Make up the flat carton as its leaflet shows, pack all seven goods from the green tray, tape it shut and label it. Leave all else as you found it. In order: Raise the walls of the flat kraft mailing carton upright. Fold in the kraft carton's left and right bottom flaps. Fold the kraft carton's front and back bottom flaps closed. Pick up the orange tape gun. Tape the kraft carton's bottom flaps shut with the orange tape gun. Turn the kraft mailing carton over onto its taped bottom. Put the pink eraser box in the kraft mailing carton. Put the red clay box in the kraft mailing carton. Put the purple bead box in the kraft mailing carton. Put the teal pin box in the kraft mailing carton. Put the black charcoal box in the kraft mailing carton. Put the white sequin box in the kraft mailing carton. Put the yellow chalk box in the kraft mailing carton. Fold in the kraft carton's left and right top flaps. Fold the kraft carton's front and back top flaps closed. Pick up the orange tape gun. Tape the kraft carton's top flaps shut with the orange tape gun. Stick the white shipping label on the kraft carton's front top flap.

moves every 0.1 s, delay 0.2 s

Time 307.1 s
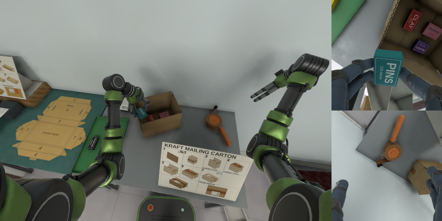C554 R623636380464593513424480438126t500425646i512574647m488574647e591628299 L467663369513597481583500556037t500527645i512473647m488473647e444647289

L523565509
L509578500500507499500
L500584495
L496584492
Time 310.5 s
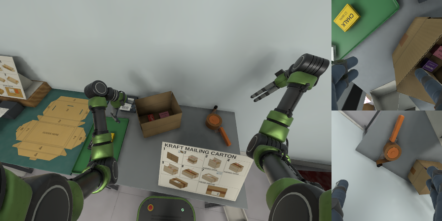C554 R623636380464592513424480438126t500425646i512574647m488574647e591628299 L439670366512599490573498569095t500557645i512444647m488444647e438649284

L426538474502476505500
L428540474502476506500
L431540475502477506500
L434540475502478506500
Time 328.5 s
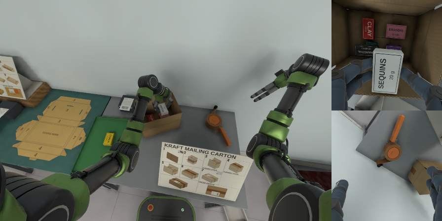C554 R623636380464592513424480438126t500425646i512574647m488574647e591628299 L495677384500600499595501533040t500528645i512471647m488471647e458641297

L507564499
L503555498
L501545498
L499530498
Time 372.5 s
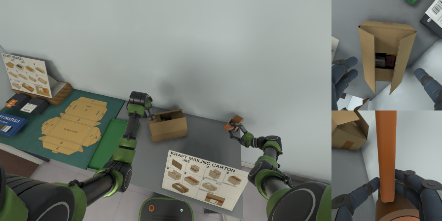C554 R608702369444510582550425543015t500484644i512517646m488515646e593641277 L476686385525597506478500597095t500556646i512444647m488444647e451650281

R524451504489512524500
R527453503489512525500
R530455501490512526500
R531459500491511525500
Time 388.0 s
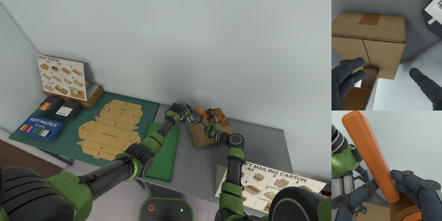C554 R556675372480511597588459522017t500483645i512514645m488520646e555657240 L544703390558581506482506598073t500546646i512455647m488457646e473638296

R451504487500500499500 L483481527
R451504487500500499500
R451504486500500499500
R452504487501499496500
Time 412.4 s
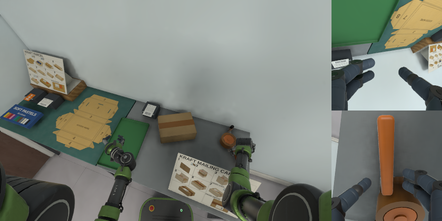C554 R623741340496599512401498487051t500465645i512534647m488533646e567654261 L420701346470554579409459493039t500529645i512472646m488472647e442653221

R500496499
hold
hold
R493488500500498500500t500505500i500495500m500495500 L505501508503498490500
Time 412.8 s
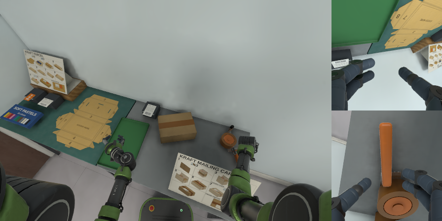C554 R623735340496599512401498487051t500465645i512534647m488533646e566655259 L420701346470554579409459493039t500529645i512472646m488472647e442653222

R486478499500497500500t500512500i500488500m500488500 L511503518505496480500
R480467500499496500500i500488500 L518505529507494471500
R476462499499495500500t500512500i500488500m500488500 L522507535508493465500
R473457500499494500500t500512500i500488500m500488500 L525508540508492460500
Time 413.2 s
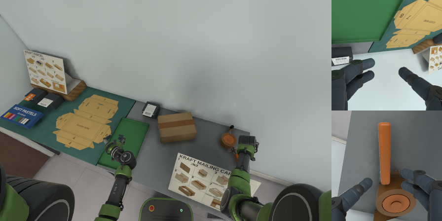C554 R622732340496599512401498485043t500469645i512530647m488530646e565655258 L421701349473554580406467491039t500529645i512472646m488472647e442654223

R471455499499494500500t500507498i500495499m500495499 L527509542507492457500
R470452499499494500500t500502500i500497500m500498500 L529509544506492455500
R470451498500494500500t500503499i500497499m500497499 L530508545505491454500
R470450498500493500500t500513495i500489496m500489496 L531508545504491453500
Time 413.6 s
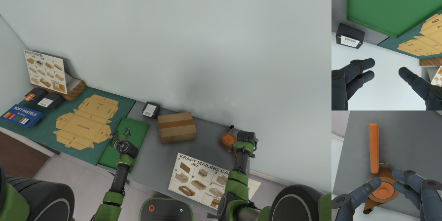C554 R614719340496599511402498480016t500483645i512517647m488516646e561656253 L429704361489555583402509481039t500529645i512472646m488472647e444656234

R469451498500493501500t500501500i500499500m500499500 L531508545503491453500
R470451499500493501500t500508497i500493498m500493498 L532508544502492453500
R471453498500493501500t500495503i500503502m500503502 L531508543501493454500
R473455498501493501500t500503499i500497499m500498499 L530507541500494456500
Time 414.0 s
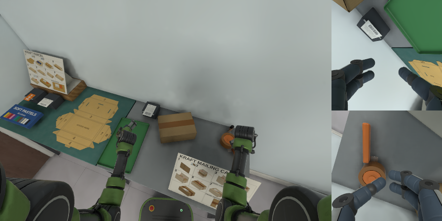C554 R604704339496599511404499473002t500491642i512510644m488510644e558656249 L440707376507550586422556474039t500529645i512472646m488472647e445657247

R474458497501493501500t500495503i500503502m500504502 L528506538499495459500
R477462497501494501500m500502502 L526504533498495463500
R480467498501495501500m500502502 L522504528498496468500
R487478498 L515502519499497478500
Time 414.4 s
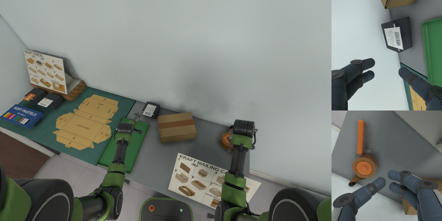C554 R596689339494599511406498465004t500490643i512510645m488511645e557657247 L450710390523541588460586470039t500529645i512472646m488472647e445656261

R493488499
L503500502500500495500
hold
L500499499
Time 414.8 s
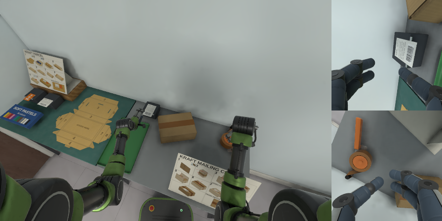C554 R590681338493599511408498461009t500486646i512513647m488513647e557657247 L456711397531535589488594468039t500529645i512472646m488472647e445654270

hold
R500499499
hold
hold
R501500499 L502500499
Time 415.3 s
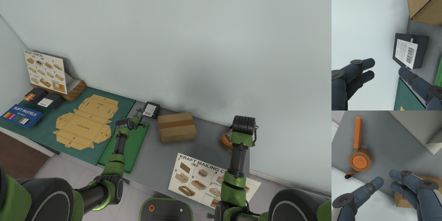C554 R590680338493599511408498461009t500486646i512513647m488513647e557657247 L456711398532534589488594468039t500529645i512472646m488472647e444654270

hold
hold
hold
hold
R500500499 L500500499
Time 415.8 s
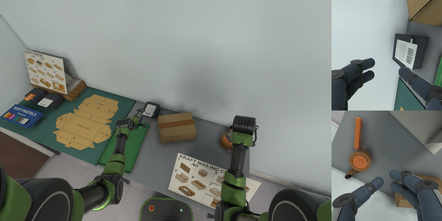C554 R591681339493599511408498461009t500486646i512513647m488513647e557657248 L456711398532534588488594468039t500529645i512472646m488472647e444654270

R500504499e500505502 L500504499e500504501
R500512499e500512502 L500512499e500512501
R500522499e500521501 L500521499e500520502
R500530499e500526500 L500529499e500525502
R500532499e500528499 L500532499e500527502
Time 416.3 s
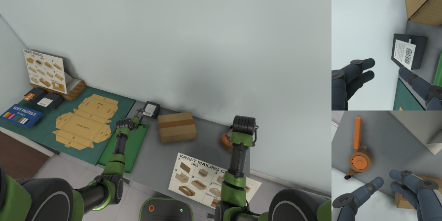C554 R591681339493599511408498461009t500486646i512513647m488513647e557656248 L456712398532534588488594468039t500529645i512472646m488472647e445653270

R500530499e500528500 L499530499e500528502
R500528499e500528501 L499528499e500528501
R500527499e500528501 L499527498e500528501
R500524499e501528502 L500524498e500528500
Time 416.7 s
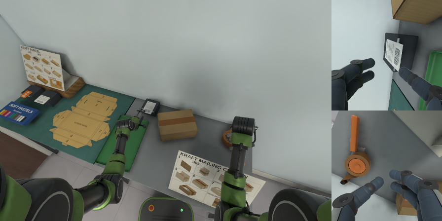C554 R591682339493599511408498461009t500486646i512513647m488513647e557655247 L456713398532534589488594468039t500529645i512472646m488472647e444653270

R499516499e501523504 L500516499e500524499
L500508499
hold
hold
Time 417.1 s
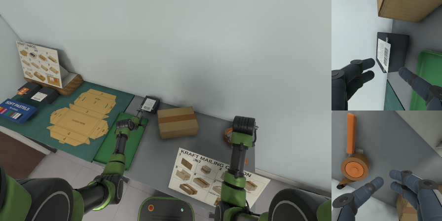C554 R591681339493599511408498461009t500486646i512513647m488513647e557656247 L456712397532534588488594468039t500529645i512472646m488472647e444653270

hold
L503506509t500496500i500505500m500505500
L506513519
L508515528t500496500m500505500
L509514531t500496500i500505500m500505500
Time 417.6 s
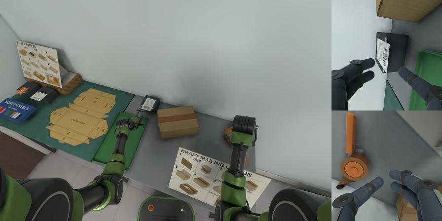C554 R590680339493599511408498461009t500486646i512513647m488513647e557657248 L456712398532534588488594468038t500528645i512473646m488473647e444654271

L510509530t500496500i500505500m500505500
L509504525t500496500m500505500
L507501516t500496500i500505500m500505500
L503499508500499500500t500496500i500505500m500505500
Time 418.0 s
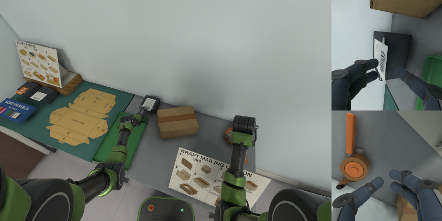C554 R590681339493599511408498461009t500486646i512513647m488513647e557656247 L460717408532534589488594468025t500522645i512480646m488480647e445648285

Lt500496500i500505500m500505500
Lt500496500i500505500m500505500
Lt500496500i500505500m500505500
R500500499 Lt500496500i500505500m500505500
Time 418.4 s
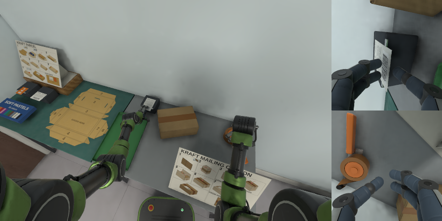C554 R590680338493599511408498461009t500486646i512513647m488513647e557657247 L461717412531534589489594468017t500518645i512484646m488485647e445647288

Lt500496500i500505500m500505500
Lt500496500i500505500m500505500
Lt500496500i500505500m500505500
Lt500496500i500505500m500505500
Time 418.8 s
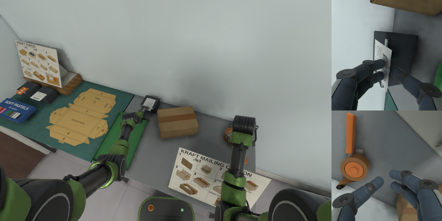C554 R591681338493599511408498461009t500486646i512513647m488513647e557657247 L461717412531534589489594468005t500513645i512490647m488491647e445647288

L499498497t500496500
L498497494t500495500i500500499m500500499
L497496491t500498499i500503499m500503499
L496495487t500494497i500507497m500508497
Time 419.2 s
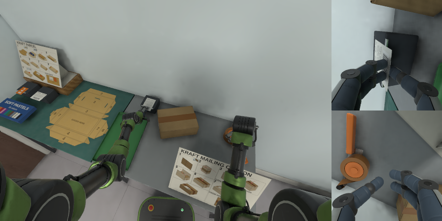C554 R591681338493599511408498461009t500486646i512513647m488513647e557657247 L461717412531534589489594468000t500511646i512493647m488493648e445647288

L494492482t500489494i500511496m500511496
L492486479t500487493i500511495m500512494
L492478478t500488494i500511495
L493470479i500511495m500512494
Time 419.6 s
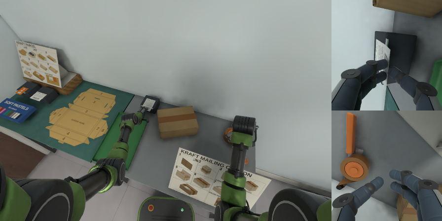C554 R590681338493599511408498461009t500486646i512513647m488513647e557656247 L460715409531534589489594468000t500509645i512494647m488494647e445649283

L493462480t500491496m500511495
L493457480t500490495
L493452479
L493454480
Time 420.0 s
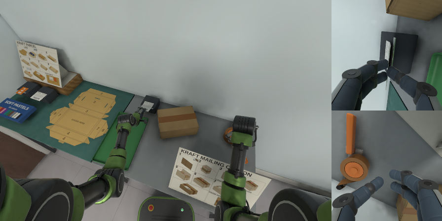C554 R591681338493599511408498461009t500486646i512513647m488513647e557657247 L457707403531534589489594468000t500508644i512495647m488496646e445653274

L495466485
L497481492
hold
hold
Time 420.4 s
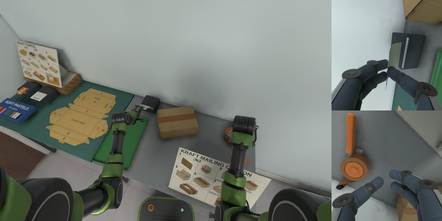C554 R591681339493599511408498461009t500486646i512513647m488513647e557657248 L455693397531534589489594468000t500508644i512495647m488496646e445655266

hold
hold
R492500511501501502500 L510493502500505501500
R483502524503502504500 L521487506500510502500
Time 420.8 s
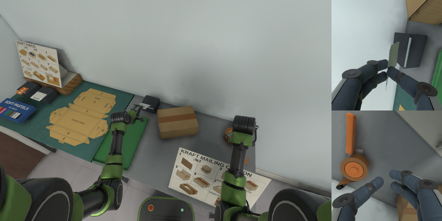C554 R591681339493599511408498461009t500486646i512513647m488513647e557656248 L455691396531534589489594468000t500508644i512495647m488496646e444655266

R474504537504504506500 L532481510500516503500
R469505545505505507500 L539480511500519504500
R465505550505506508500 L544479511499522505500
R462505553506506509500 L549479509499524506500
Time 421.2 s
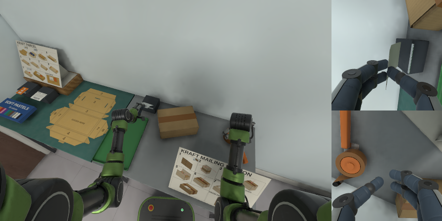C554 R586681345490599514407496463009t500486646i512513647m488513647e558656252 L460688398538535586484594469000t500508644i512495647m488496646e445654269

R460505554506506510500 L552479506497527506500
R459505555506507510500 L555481504496529507500
R459504556506507510500 L556484502494530507500
R459504556506508509500 L557487501494531508500
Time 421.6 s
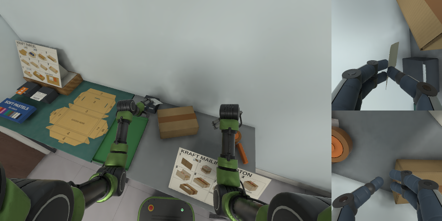C554 R573684364481596521406488469009t500486646i512513647m488513647e558653266 L478681401558540571469592474000t500508644i512495647m488496646e447650281

R459505556506508509500 L557490499493531508500
R460504554505508509500 L555493498492530508500
R462504551505508509500 L551496497492527508500
R464503547505507508500 L547498496492525508500
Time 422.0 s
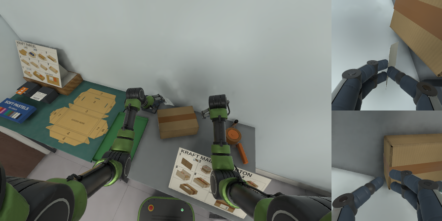C554 R561685380474593527405480476009t500486646i512513647m488513647e557650276 L494678401573548548456587480000t500508644i512495647m488496646e451645292

R467503542504506507500 L541501495494521508500
R472502536504506506500 L534502495495517507500
R481500524 L522503495497511505500
R490499512 L512501497498506502500
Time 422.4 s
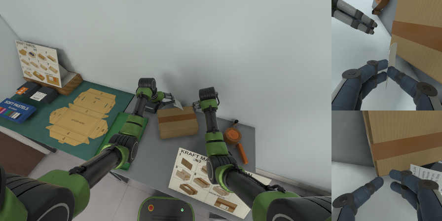C554 R549687396468588534405473482009t500486646i512513647m488513647e554644287 L510678400579558522443581487000t500508644i512495647m488496646e458635305

hold
R498499499500500501500
hold
hold
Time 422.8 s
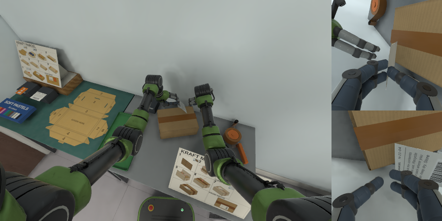C554 R544687402466587537406470485009t500486646i512513647m488513647e552641292 L516679399578562512439579490000t500508644i512495647m488496646e462630309

hold
L501507499
R500499499 L502514500
R500499499 L499521499
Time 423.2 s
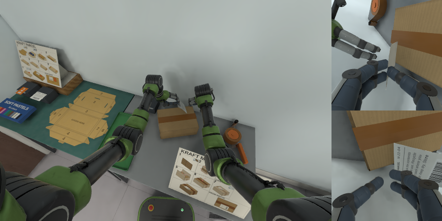C554 R544687402466586537406469485009t500486646i512513647m488513647e552641292 L516679399578561512439579490000t500508644i512495647m488496646e462630310

L494523498
L487524497
L482524496
L480524496
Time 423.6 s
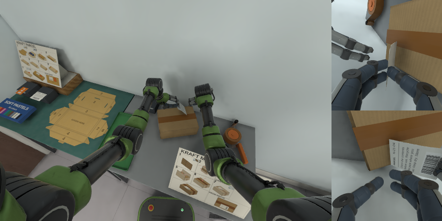C554 R544687402466586537406469485009t500486646i512513647m488513647e552641293 L516686399578561512439579490000t500508644i512495647m488496646e462630310

L480524496
L483523496
L486522497
L489521497
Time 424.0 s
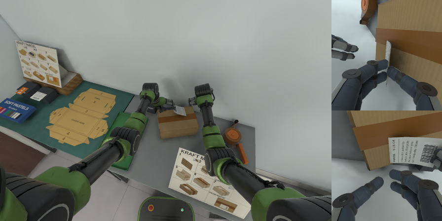C554 R544687402466586537406469485009t500486646i512513647m488513647e552641293 L509695398578561512439579490000t500508644i512495647m488496646e459631309

L492518498
L494515498
R497500498 L496512498
R484506497 L497508498
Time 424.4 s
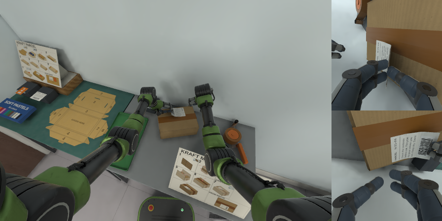C554 R544687402466586537406469485009t500486646i512513647m488513647e552641293 L506701398578561512439579490000t500508644i512495647m488496646e458631309

R468514495
R456522493
R452525493
R457527493
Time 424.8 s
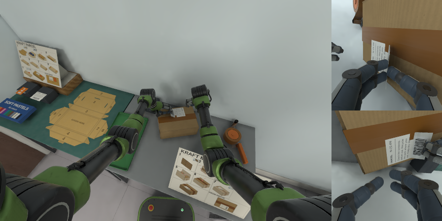C554 R538690402466586537406469485009t500486646i512513647m488513647e551642292 L505703398578561512439579490000t500508644i512495647m488496646e457631310

R465525494
R477523495
R487521496
R494519498
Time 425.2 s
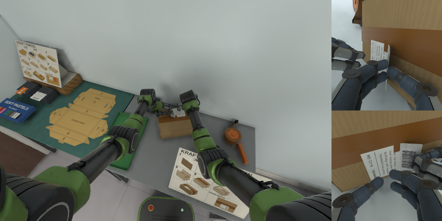C554 R525698400466586537406469485009t500486646i512513647m488513647e546642291 L506703397578561512439579490000t500508644i512495647m488496646e458631310

R498517498
R499511499
R500506499
hold
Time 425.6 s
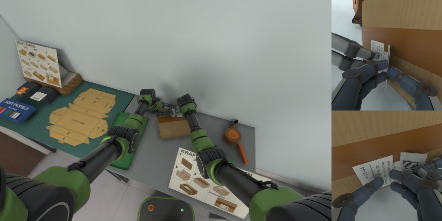C554 R523705399466586537406469485009t500487645i512513647m488513647e544641292 L506703397578561512439579490000t500508644i512495647m488496646e457631310

Rt500498501
hold
Rt500497501
Rt500496502
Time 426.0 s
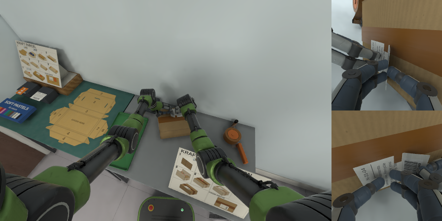C554 R523705400466586537406469485008t500488645i512513647m488513647e544641292 L506703398578561512439579490000t500508644i512495647m488496646e457630311

hold
Rt500495502 L499499499
hold
Rt500495502
Rt500494502
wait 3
R500504498t500494503
R500505498t500493503
hold
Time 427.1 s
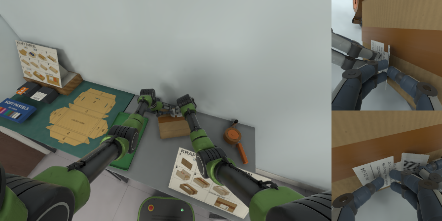C554 R523705400466586537406469485008t500487645i512513647m488513647e544641292 L506703398578561512439579490000t500508644i512495647m488496646e457630311

R499506498
Rt500492503
hold
Rt500491503
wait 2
Rt500490503 Lt500494498i500505498m500505498
Lt500499500i500501500m500501500
Lt500502500i500498500m500498500
Rt500490503 L499499499t500503500i500497500m500497500
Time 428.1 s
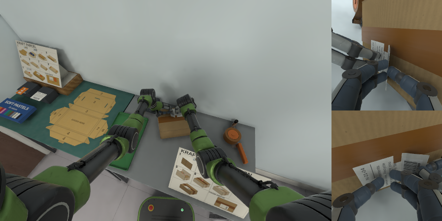C554 R523705400466586537406469485009t500487645i512513647m488513647e544641293 L506703398578561512439579490000t500509645i512495647m488495647e457630311

Lt500504499i500496499m500496499
Lt500508500i500490500m500490500
Rt500490504 Lt500510500i500490500m500490500
Rt500489504 Lt500510500
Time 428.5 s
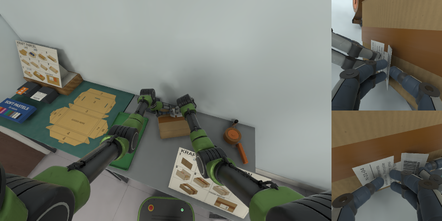C554 R523705400466586537406469485009t500487645i512513647m488513647e544641293 L505703398578561512439579490006t500514645i512491646m488491646e457630311

Lt500507500
Lt500506500
Lt500505501
Lt500505501
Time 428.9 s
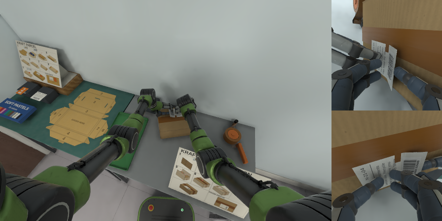C554 R523705400466586538406469485009t500487645i512513647m488513647e544641293 L506703398578561512439579491021t500521644i512483647m488483647e457630312

Rt500488504
Lt500505502
hold
Lt500504502
R501506499
L497500499
L495499498
L492499498
L489499498
